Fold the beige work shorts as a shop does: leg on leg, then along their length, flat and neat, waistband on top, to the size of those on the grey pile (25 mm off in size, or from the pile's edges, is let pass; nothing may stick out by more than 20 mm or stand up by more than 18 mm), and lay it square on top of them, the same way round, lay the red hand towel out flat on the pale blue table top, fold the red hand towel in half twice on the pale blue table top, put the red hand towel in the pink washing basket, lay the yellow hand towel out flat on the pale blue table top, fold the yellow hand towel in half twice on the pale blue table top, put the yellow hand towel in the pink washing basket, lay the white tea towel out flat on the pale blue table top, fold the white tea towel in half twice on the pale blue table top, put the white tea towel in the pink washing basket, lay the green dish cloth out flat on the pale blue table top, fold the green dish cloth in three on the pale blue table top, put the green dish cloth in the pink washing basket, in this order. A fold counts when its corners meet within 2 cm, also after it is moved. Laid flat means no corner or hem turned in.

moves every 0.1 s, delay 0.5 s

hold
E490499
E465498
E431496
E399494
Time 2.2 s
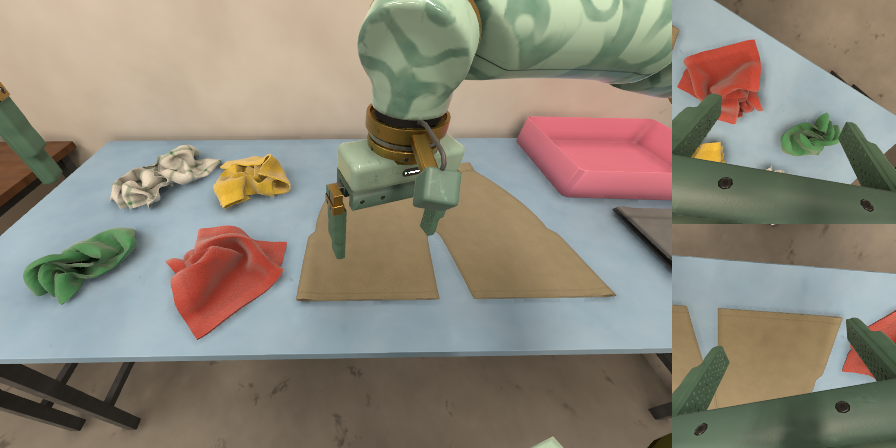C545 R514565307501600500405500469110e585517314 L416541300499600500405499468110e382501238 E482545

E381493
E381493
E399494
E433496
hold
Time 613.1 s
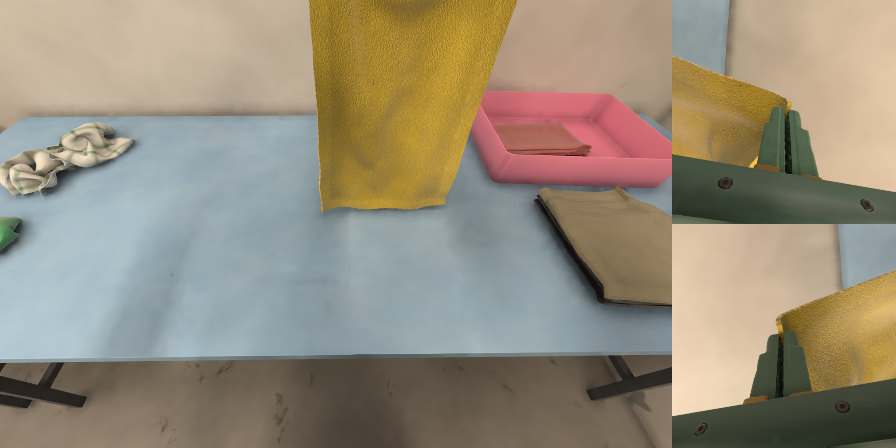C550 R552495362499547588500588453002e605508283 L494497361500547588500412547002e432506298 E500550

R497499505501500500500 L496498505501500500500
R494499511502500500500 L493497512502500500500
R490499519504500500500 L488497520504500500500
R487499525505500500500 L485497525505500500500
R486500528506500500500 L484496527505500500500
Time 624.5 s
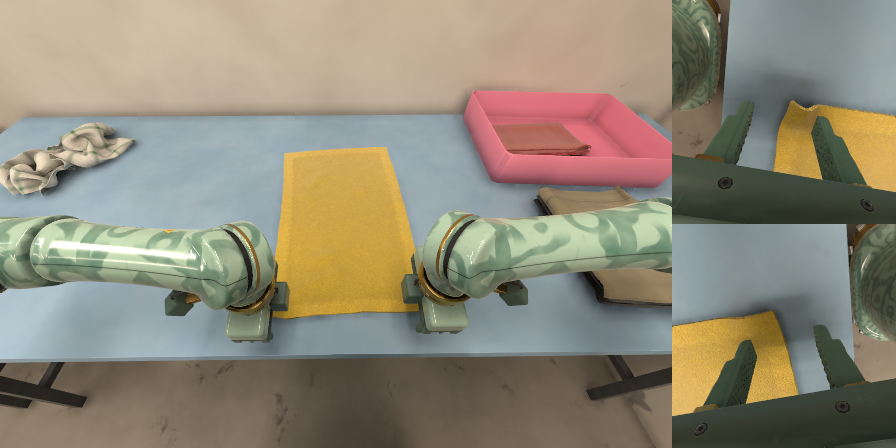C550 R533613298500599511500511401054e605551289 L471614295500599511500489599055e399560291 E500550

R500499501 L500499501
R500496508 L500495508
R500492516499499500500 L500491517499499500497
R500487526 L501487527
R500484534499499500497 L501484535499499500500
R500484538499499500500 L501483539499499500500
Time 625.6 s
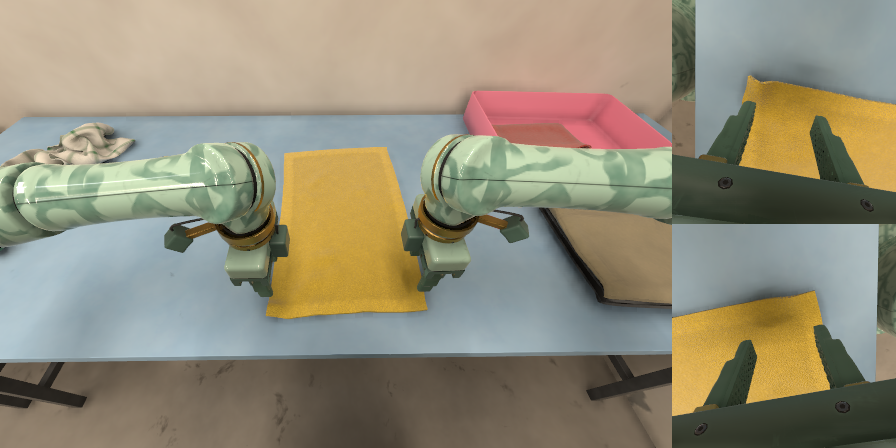C550 R533600314500600505502505400051e602544292 L472602311500600506498494600052e401551294 E500550

R500500540 L501500538
R500500541499499500500 L501500538500499500500
R500500542499499500500 L502500539499498500500
R500500541500499500500 L502500538
R500500533500499499500 L501500530500499500500
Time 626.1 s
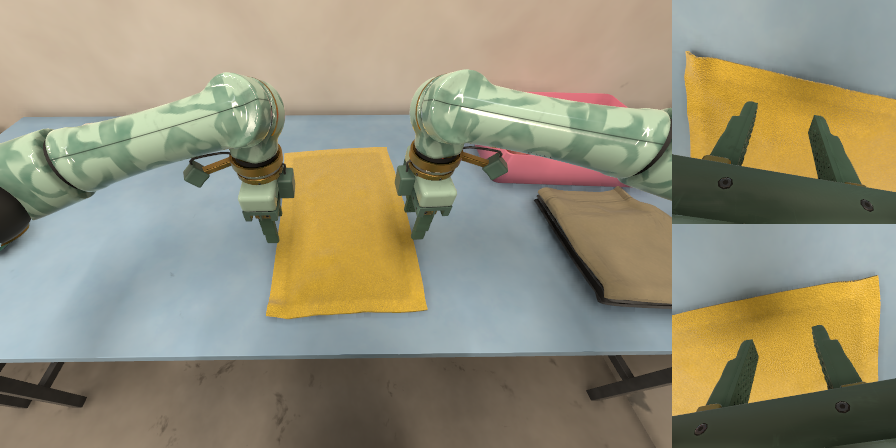C550 R533596335500600502504502400051e593543297 L472598332499600502496498600049e409551298 E500550

R500500524 L500500521
R500499513 L500499511
hold
hold
hold
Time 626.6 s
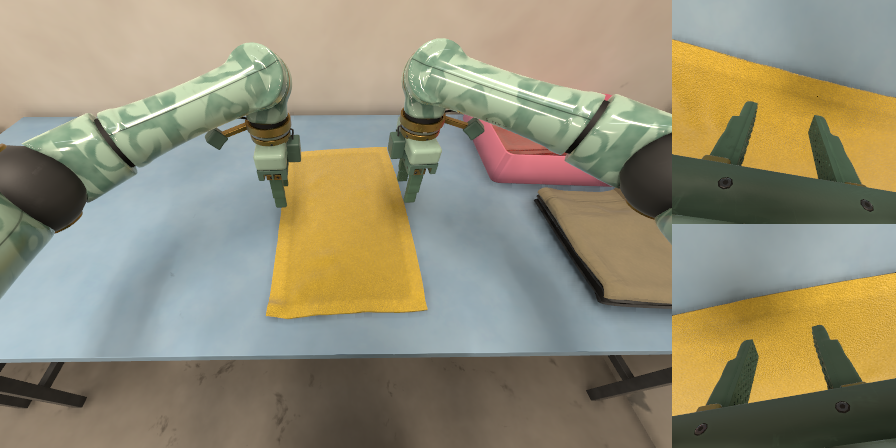C550 R533596357500600500506500400051e578544302 L473598352499600499493500600049e422550302 E500550

hold
hold
R500505499 L500505500
R500512499 L500511500
R499519500 L500519500
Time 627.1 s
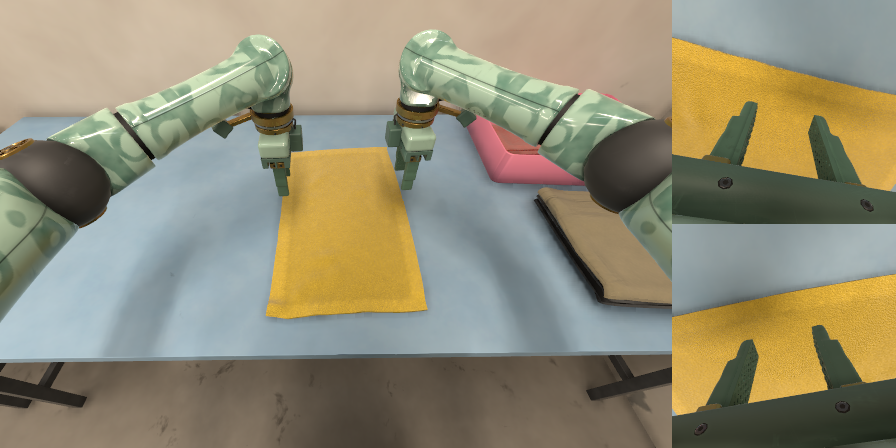C550 R533596362500600500507500400051e575544303 L473598356499600500493500600049e425550303 E500550

R499524500 L500524500
R499526499 L500526500
R499526499500499501500 L500526500500500499500
R499526500 L500526500
R499525500500500500500 L500525500
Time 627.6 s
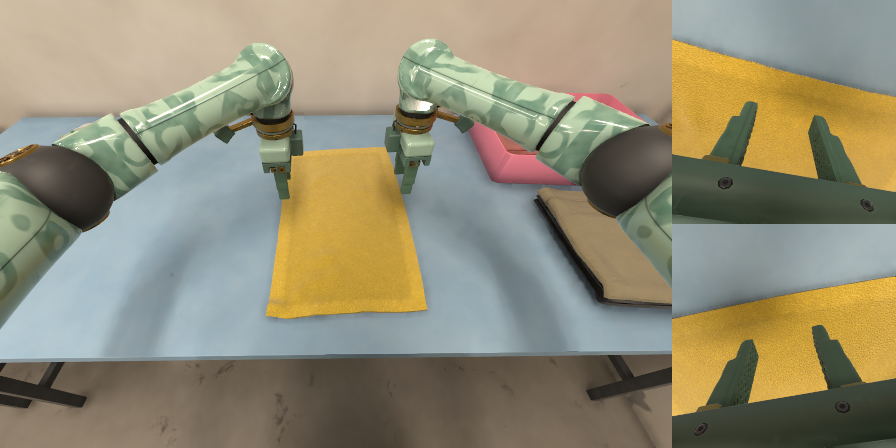C550 R532601362500600500507500400051e575547303 L473603357499600500493500600049e425553303 E500550

R499520500 L500521499
R500514499 L500514499
R500507499 L500507499
hold
hold
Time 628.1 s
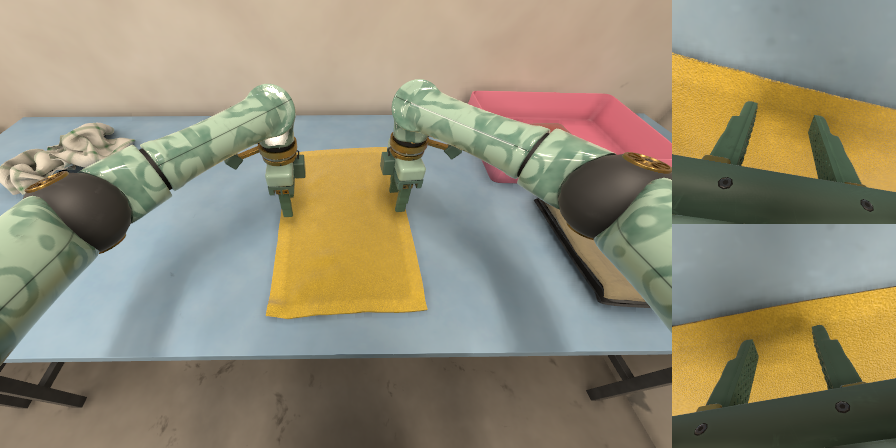C550 R532615362500600500507500400051e572555302 L474617357500600500493500600049e427560301 E500550

R500499499500500500497
hold
hold
hold
hold
hold
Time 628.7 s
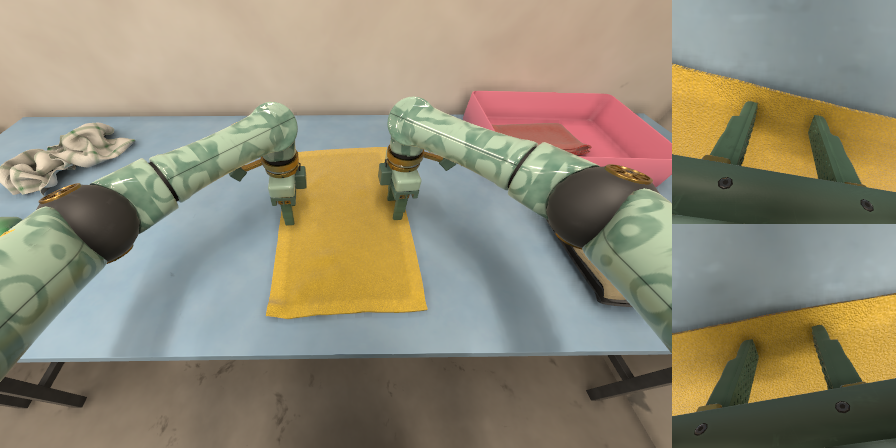C550 R532619362500600500507500400051e572557302 L474621357500600500493500600049e427562300 E500550

hold
R500500500 L500500500
R500501500 L500501500
R500502499 L500502499
R500503499 L500503499
L500503499
L500503499
R500503500
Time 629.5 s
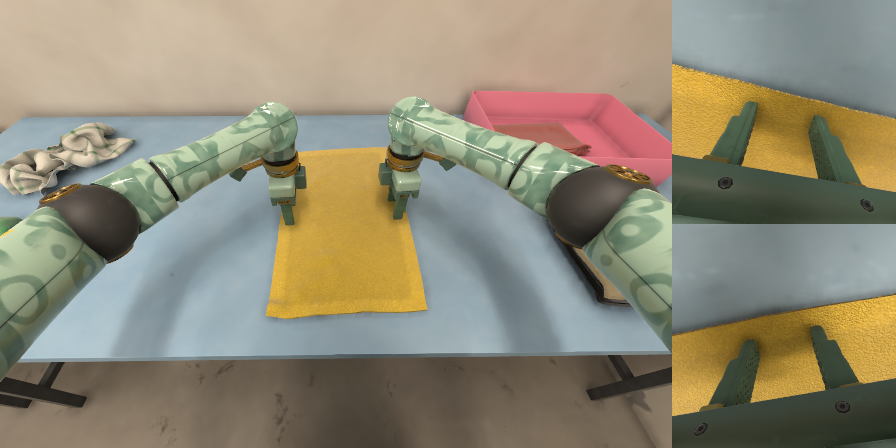C550 R532620362500600500507500400048e572557302 L474621357500600500493500600049e427562300 E500550

hold
hold
hold
R500502499
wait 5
R500503500500500500500
R500503500501500500500
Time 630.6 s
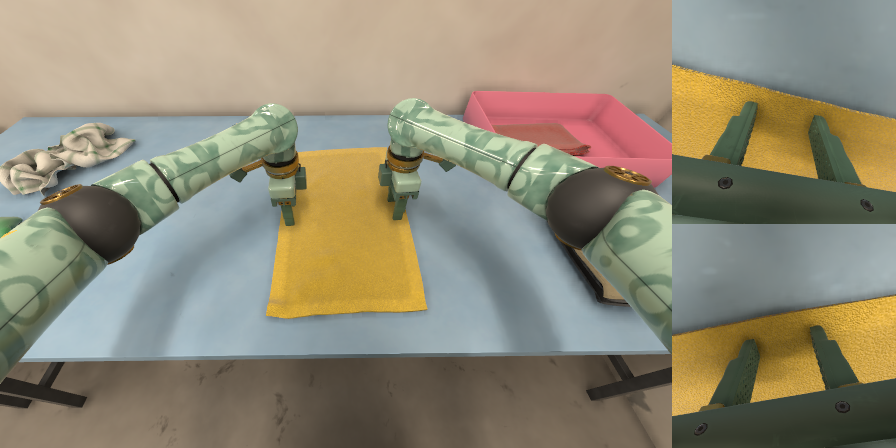C550 R532620362500600500507500400048e572557302 L474621357500600501493499600049e428563301 E500550

R500502500502500500500
hold
R500503500500500501497 L500503500500500500497
hold
R500503500500500500500 L500503499500500500497
hold
R500502500500500500495 L500503499499500500497
hold
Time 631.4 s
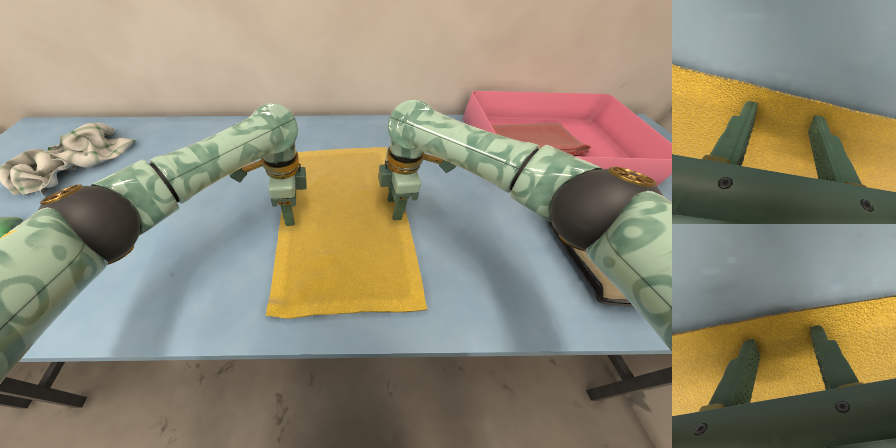C550 R532620362500600502507502400047e573558302 L474621357500600501493499600047e428563301 E500550

hold
hold
R500503500500500500496 L500503500500500500496
hold
hold
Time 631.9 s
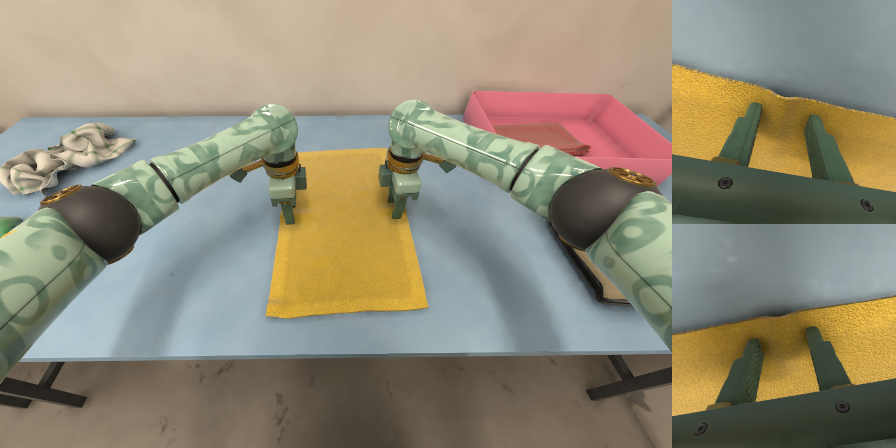C550 R532620362499600502507502400041e573558302 L474621357500600500493500600041e428563301 E500550

hold
R500502500500500500495 L500503499500500500496
hold
R500503500
hold
R500503500500500500496 L499503500499500500495
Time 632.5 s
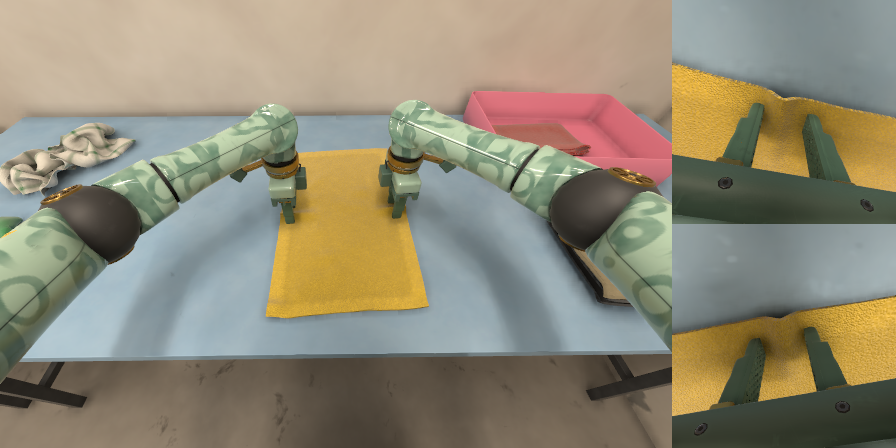C550 R532620362499600502507502400037e573558302 L474621357500600501493499600037e428563301 E500550

hold
hold
R501502500
R501502500500500500495 L500503500500500501496
R500503500
hold
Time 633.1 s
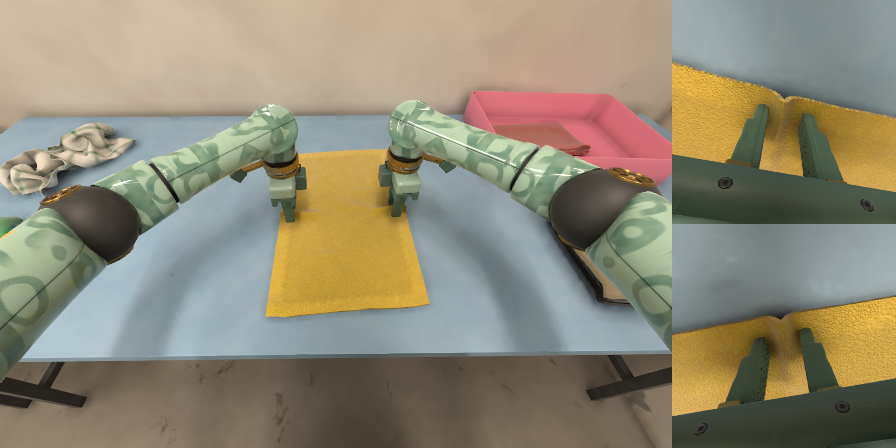C550 R532620363499600502507502400029e573558302 L474621357501600501493499600029e428563301 E500550

hold
R500503500500500500496 L500503499500500500495
hold
hold
hold
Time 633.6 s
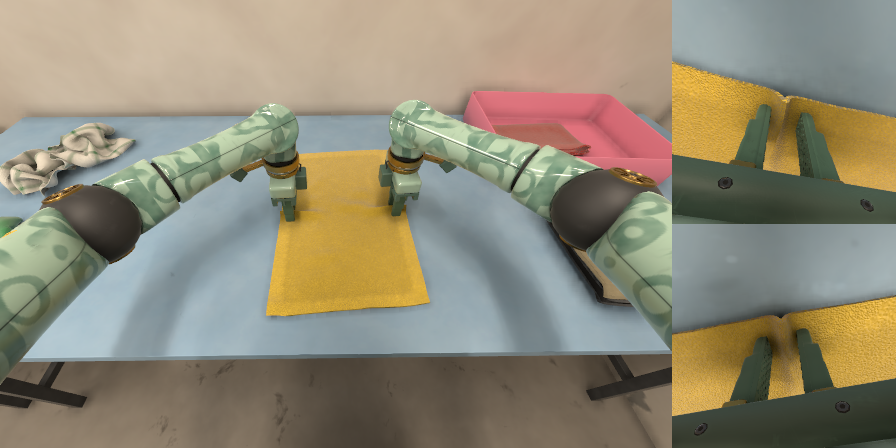C550 R532620362499600502507503400024e573558302 L474621357500600501493499600025e428563301 E500550

R500502500500500500495 L499504499499500500496
hold
R501503500 L499503500
hold
R500503500499500499496 L500503499500500500495
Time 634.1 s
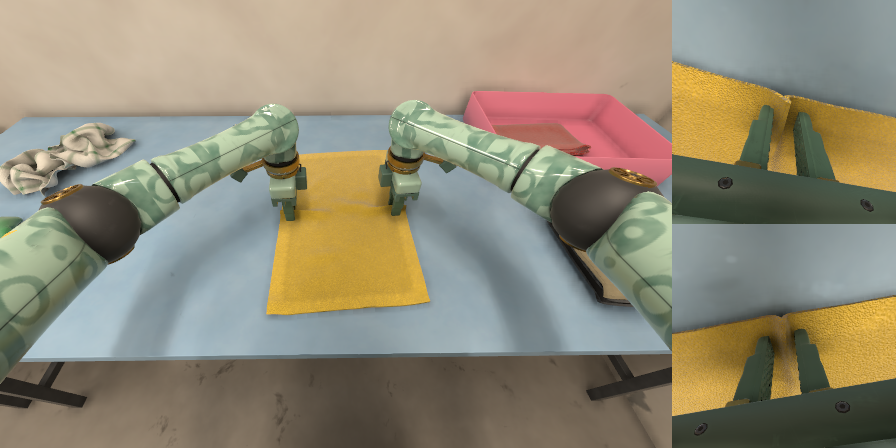C550 R532620362499600503507503400021e573558302 L474621357500600501493499600020e428563301 E500550

hold
R500503500500500500500
hold
R501502499500500500496 L500503500500500500496
hold
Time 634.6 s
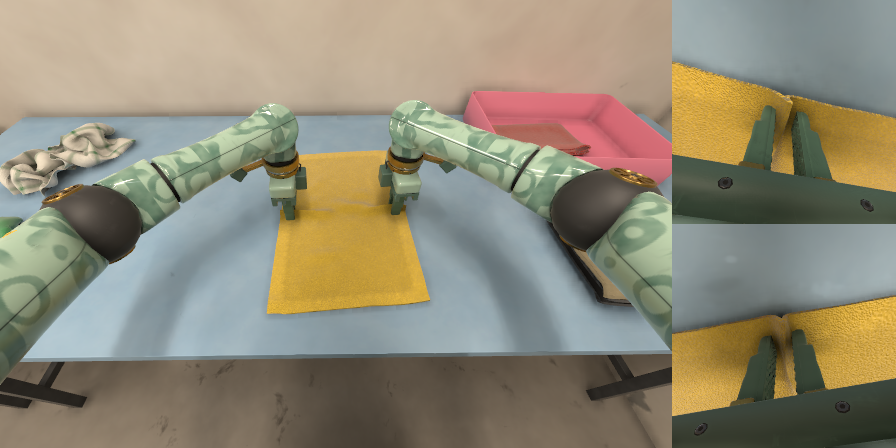C550 R532620363500600502507502400013e572558302 L474621357500600501493499600013e428563301 E500550

R500503500 L499503500
hold
R500503500500500500497 L499503500499500500497
hold
hold
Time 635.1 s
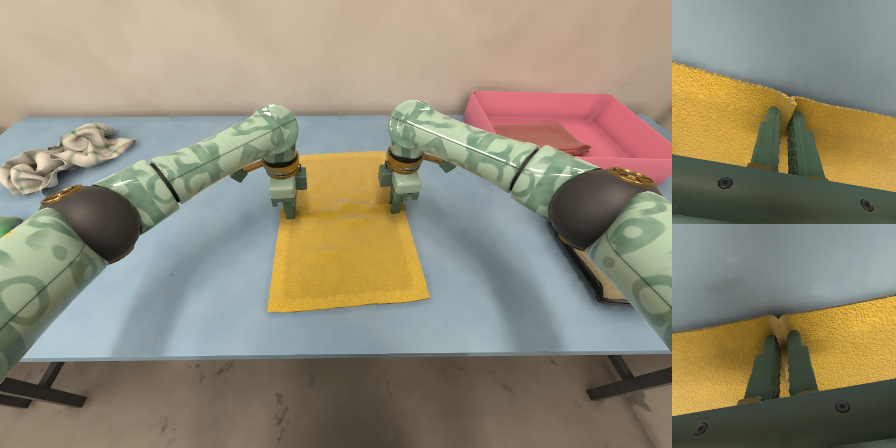C550 R532620362500600502507502400009e573558302 L474621357500600501493499600009e428563301 E500550

hold
hold
R501503500500500500490 L500504500500500500490
L499503500
hold
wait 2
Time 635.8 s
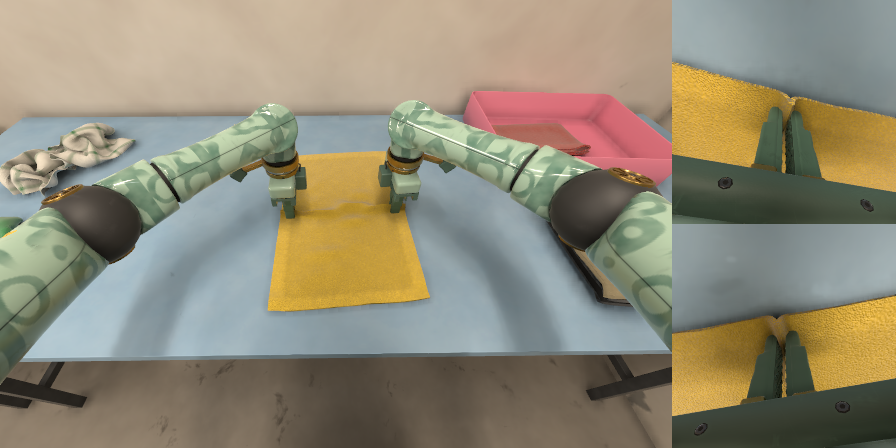C550 R532620362500600503507503400005e573558302 L474621357500600500493500600005e428563301 E500550

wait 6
R501494500 L499495500501499501500
R501485500 L499486500502499501500
R500473500501500500500 L500473500503499501500
R500464498502500500500 L500463500504499501500
R501460499504500500500 L500460500505500501500
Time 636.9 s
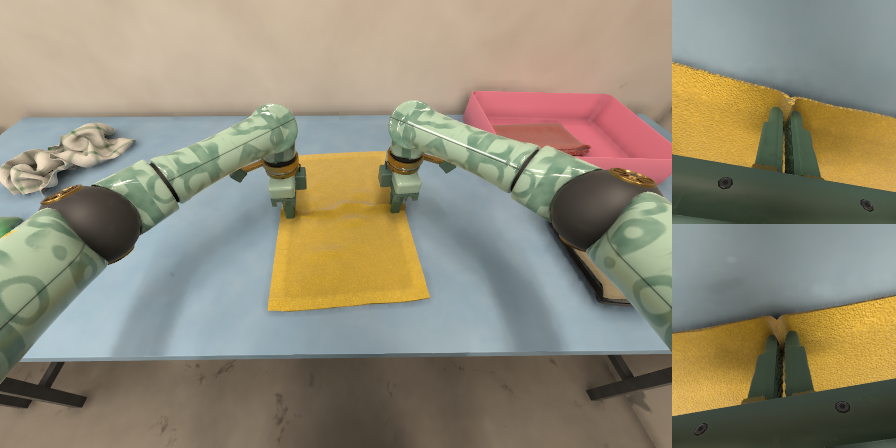C550 R532620362500600503508503400005e573558302 L474621357501600500493500600005e428563301 E500550

R501461500506500500500 L500461500506500501500
R501461500507500501500 L500461500507500501500
R500461500508500501500 L500460500508500500500
R500460500508501501500 L499460500508500500500
R500460500508501500500 L499460500508501501500
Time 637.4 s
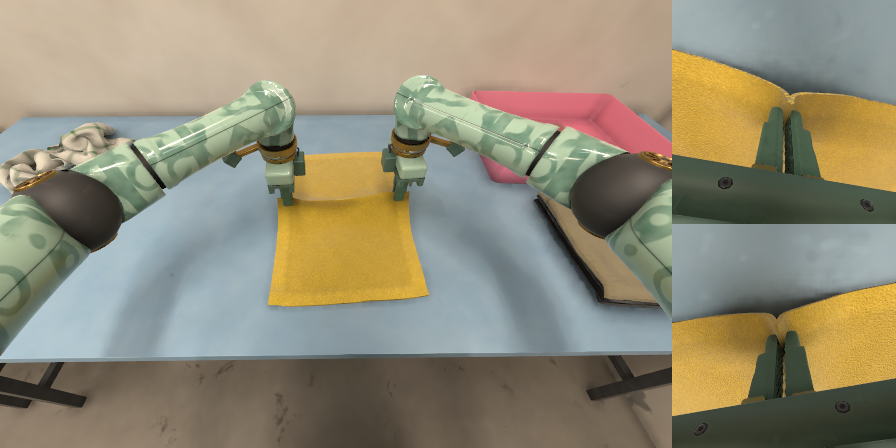C550 R532606362500600506508506400004e577551302 L474607357499600507492493599005e423556302 E500550

R500461500509500500500 L500460500508501501500
R501461500510501500500 L501460500509501501500
R500460499510501501500 L500460500510501501500
R500460499510501501500 L500460501511501501500
R500460499511501501500 L500460501511501500500
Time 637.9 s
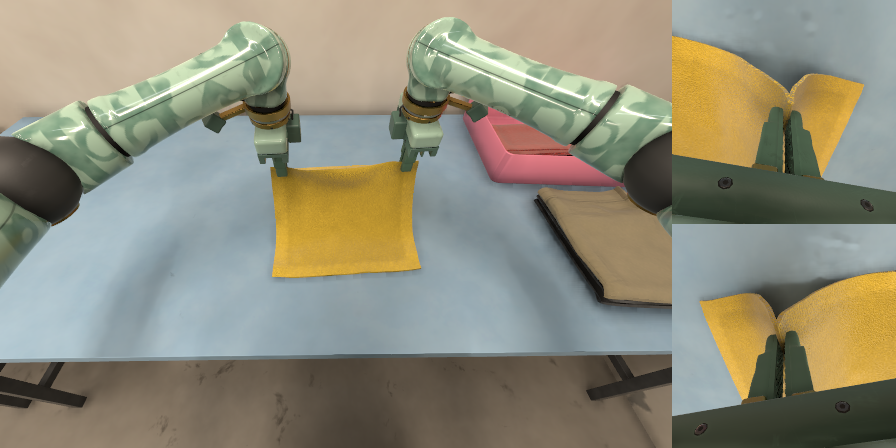C550 R532587362499598518506518402004e583543301 L473588357498598519492481598005e419548302 E500550

R500461498511502500500 L500461501511502500500
R500467498509502500500 L500467501509502501500
R499476499506501500500 L500476501506501501500
R500488500 L501488500503500500500
R500496500501500500500 L500496500502500500500
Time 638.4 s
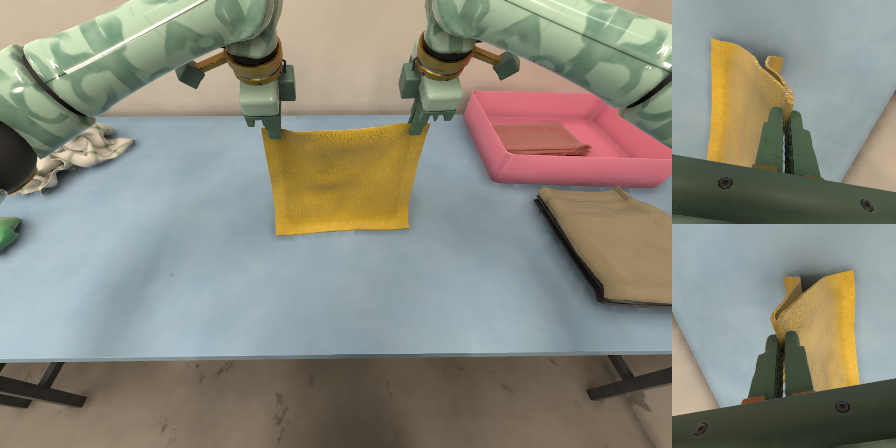C550 R532564361498593538505538407004e589531299 L473565358497592538495462592005e415535301 E500550

R500499499501500500500
hold
hold
hold
hold
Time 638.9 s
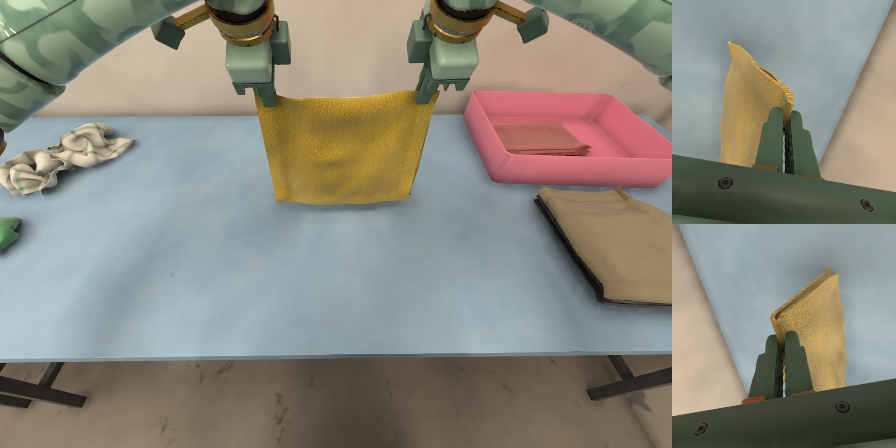C550 R532553361499589546503546411004e590526298 L473555358498588547497453588004e414530301 E500550

hold
hold
hold
hold
hold
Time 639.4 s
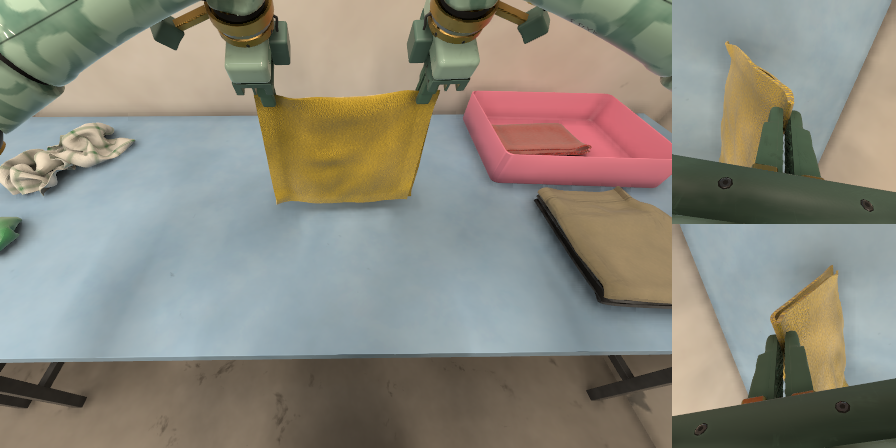C550 R532553361499589546503546411004e591526298 L473555358498588547497453588004e414530301 E500550

hold
hold
hold
hold
hold
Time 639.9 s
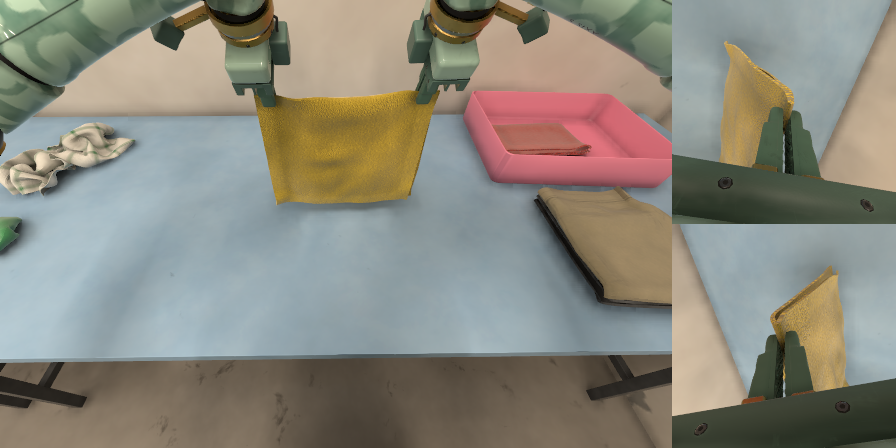C550 R532553361499589546503546411004e591526298 L473555358498588547497453588004e414530301 E500550

B499496505
B496489514
B493480525
B491471535
B489464544
B488458552
B487453558
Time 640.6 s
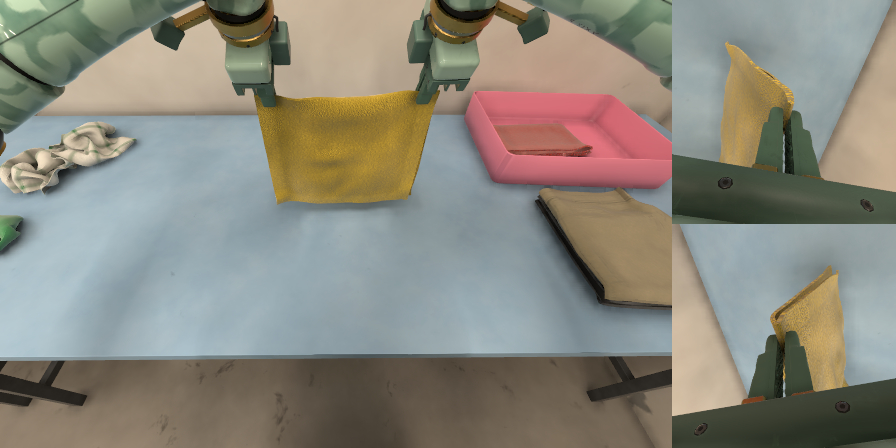C550 R533553361499589546503546411004e591526297 L473555358498588547497453588004e414530301 E500550

B486449562
B485448564
L501499499 B485448564
B486450562
R500500500 B487453558
